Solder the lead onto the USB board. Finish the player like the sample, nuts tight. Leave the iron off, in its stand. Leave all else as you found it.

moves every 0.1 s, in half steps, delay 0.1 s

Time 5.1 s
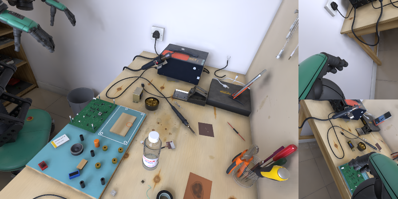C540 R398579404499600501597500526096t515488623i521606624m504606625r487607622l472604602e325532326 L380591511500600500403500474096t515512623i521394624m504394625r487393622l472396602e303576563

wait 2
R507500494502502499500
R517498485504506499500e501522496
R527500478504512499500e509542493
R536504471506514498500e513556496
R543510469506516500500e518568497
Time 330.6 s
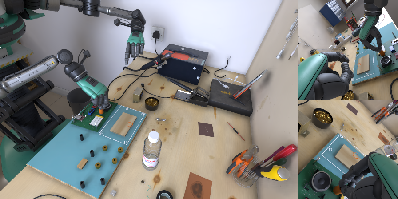C540 R460624380500600500596500473000t515543623i525551625m505552625r490542556l478542551e366594340 L486601428498594465505535594000t532422595i529390621m506459564r490463559l478463554e424566516

R499514498t502508497i498495498m500496498r500499503
R500516500t503516494i497492497m500493497
R500520500t503519493i497490496m500492496r500501499l500501499
R499524498i496488495r500501498l500501498
R499526496r500501498
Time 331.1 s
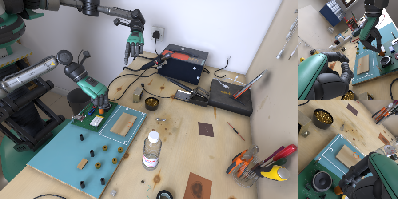C540 R460625380501600500596499473000t515546622i525550625m506550624r490542558l478541553e366595340 L486601429499594465505535594000t532422595i529390621m506459564r490463559l478463554e424566516

R499530496t502516493r500501498
R500534494i496488495l500500499
R498536494
R500540494i497490495
R500542494
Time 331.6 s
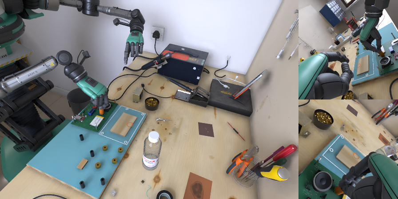C540 R460625380501600500596499473000t515547622i524550625m506551624r490543556l478541551e366595340 L486600429499594465505535594000t532422595i529390621m506459564r490463559l478463554e424566516

R506504498500500500500 L506504498
Ri496491496
R506504498500500500500
hold
hold
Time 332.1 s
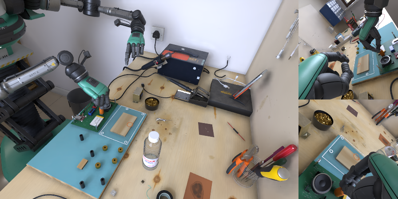C540 R461625380501600500596499473000t515547622i523551625m506551624r490543556l478541551e366595340 L486601428498594465505535594000t532422595i529390621m506459564r490463559l478463554e424566516

Rm499492496
hold
R495492491t502510495i499492496m500495497r500499501l501500501
R492472479501502502500t501497500i500503499m501505500r500500503l501498503
R483466453500504500500t501484502i501512500m501513501r500498508l501497505
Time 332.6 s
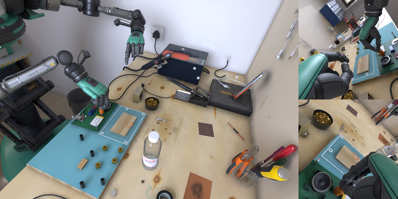C540 R460623378501600500596499472000t515547622i524552625m506552624r490543557l478541552e365594339 L486601428498594465505535594000t532422595i529390621m506459564r490463559l478463554e424566516

R473480425500506500500t500481503i500515501m501514502r500498505l500499504
R465496404501508502500i500511500m500510501r500499503l500500503
R463500398501508502500i500505500r500500502l500500502e445492445
R464502402501508502500m500501500
R467508410501508502500r500500502l501500502
